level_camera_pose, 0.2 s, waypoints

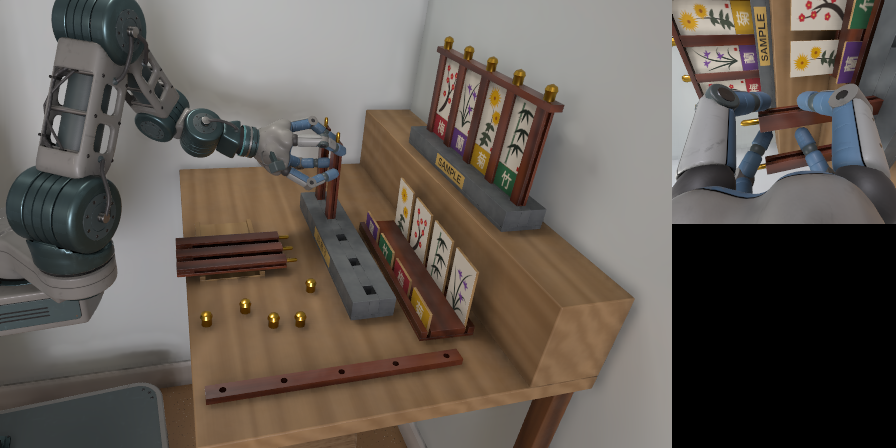R 27 413 979, 93 21 28, -35 67 65, 50, tips 0 -34 157, 35 0 157, 0 35 157, -35 0 157. Base. Camera 595, 5 50 86, 100 -9 0
R507603495593521528465567565050t500500500i500500500m500500500r500500500 B500500500

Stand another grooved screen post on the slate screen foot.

R499603492590535526456565563050
